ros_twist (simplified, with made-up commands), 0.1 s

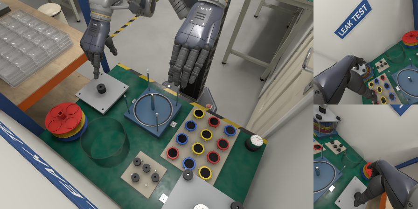R 503 -101 234, 0 0 -100, 98 17 0, 72, tips 15 -12 123, 15 106 124, 6 43 74, -10 40 66, -21 39 60. L 471 170 353, 8 4 -100, -100 -3 -8, 96, tips 15 12 123, 21 -106 124, 4 -106 125, -13 -107 122, -28 -104 102. Base. Camera 783 305 691, -44 -32 -84, -56 83 -2

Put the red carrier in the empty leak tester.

right_twist: {linear: {x: 0.000, y: 0.000, z: 0.000}, angular: {x: 0.00, y: 0.00, z: 0.00}}
right_gripper: {position: 0.072}
right_thumb: {thumb_x: 0.000, thumb_y: 0.000, thumb_z: 0.000}
right_index: {index_x: 0.000, index_y: 0.000, index_z: 0.000}
right_middle: {middle_x: 0.000, middle_y: 0.000, middle_z: 0.000}
right_ring: {ring_x: 0.000, ring_y: 0.000, ring_z: 0.000}
right_little: {little_x: 0.000, little_y: 0.000, little_z: 0.000}
left_twist: {linear: {x: 0.063, y: 0.118, z: 0.029}, angular: {x: 0.18, y: -0.22, z: 0.08}}
left_gripper: {position: 0.096}
left_thumb: {thumb_x: 0.000, thumb_y: 0.000, thumb_z: 0.000}
left_index: {index_x: 0.000, index_y: 0.000, index_z: 0.000}
left_middle: {middle_x: 0.000, middle_y: 0.000, middle_z: 0.000}
left_ring: {ring_x: 0.000, ring_y: 0.000, ring_z: 0.000}
left_little: {little_x: 0.000, little_y: 0.000, little_z: 0.000}
cmd_vel: {linear: {x: 0.000, y: 0.000}, angular: {z: 0.00}}
